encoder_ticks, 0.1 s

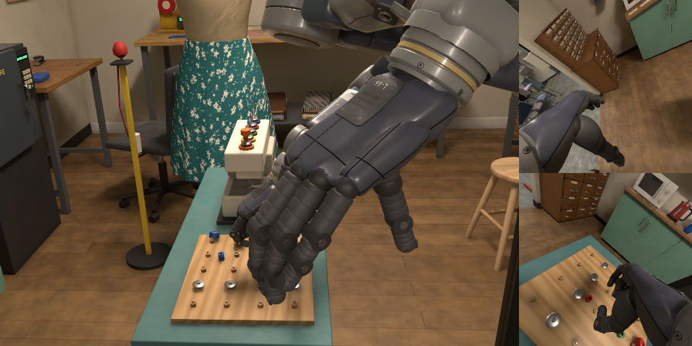R joints 70 50 -118 101 20 -45 53, 440 -150 87, -3 13 -99, 99 16 -1, 24, tips 16 20 107, 16 74 108, 6 43 74, -10 40 66, -22 39 60. L joints -3 106 73 106 -73 -99 -83, 379 470 451, 0 0 -100, -96 -29 0, 96, tips 15 12 123, 21 -106 124, 4 -106 125, -13 -107 122, -28 -104 102. Torso joints 671. Base. Camera 437 805 661, 0 -92 -39, -100 2 -4
2842,2617,703,3201,2276,1533,2653,24,16,20,107,16,74,108,6,43,74,-10,40,66,-22,39,60,2011,3253,2880,3255,1220,921,1099,96,15,12,123,21,-106,124,4,-106,125,-13,-107,122,-28,-104,102,671,0,0,2048

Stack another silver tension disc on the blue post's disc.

2799,2529,701,3143,2175,1525,2698,24,16,19,106,17,74,108,6,43,74,-10,40,66,-21,39,59,2011,3251,2882,3257,1222,922,1098,96,15,12,123,21,-106,124,4,-106,125,-13,-107,122,-28,-104,102,673,0,0,2048
